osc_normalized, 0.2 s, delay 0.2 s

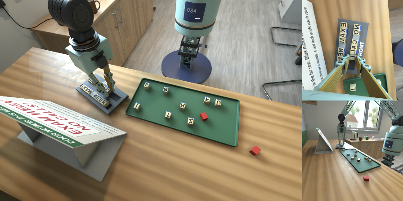R 846 -249 52, 0 0 -100, -94 33 0, 27. Camera 1179 107 592, -51 -23 -83, -33 94 -5

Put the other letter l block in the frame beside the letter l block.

[-0.004, -0.014, -0.009, 0.000, 0.000, 0.000, 0.81]
